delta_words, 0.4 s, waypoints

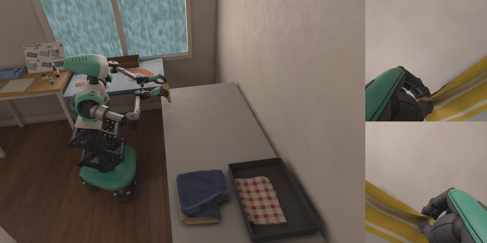R -200 1054 1682, 74 64 18, 63 -76 14, 0, tips 18 46 121, 23 60 126, 3 60 125, -12 53 121, -27 55 109. L -223 1056 1881, 76 65 6, -65 76 -4, 0, tips 15 -43 122, 20 -57 125, 4 -56 125, -13 -51 122, -28 -53 109. Base. Camera 1173, -4 62 78, 100 6 0

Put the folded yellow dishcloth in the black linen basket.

R right 102 up 61 near 91 tipnear 2 tipleft 11t501519491i498482493m501491496r500500501l500501500 L right 103 up 60 near 91 tipleft 11t503479490i500517493m500508496r500500500l500500500 B500500500
